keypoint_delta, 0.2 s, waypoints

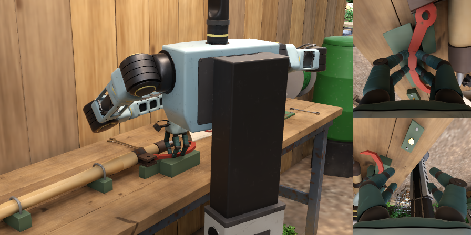R 202 500 1644, -6 94 -34, 99 0 -17, 68, tips 19 -42 131, 19 42 131, -19 42 131, -19 -42 131. L 2 612 1536, 2 100 -1, -50 2 86, 10, tips 19 14 129, 19 -12 130, -19 -12 131, -19 14 130. Base. Camera 681, 0 30 96, 100 0 0

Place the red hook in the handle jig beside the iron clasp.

R500500500505500499496500501t500500500i500500500m500500500r500501500 L497499497505499492495499510t500466477i500547454m500547452r500452454 B500500500
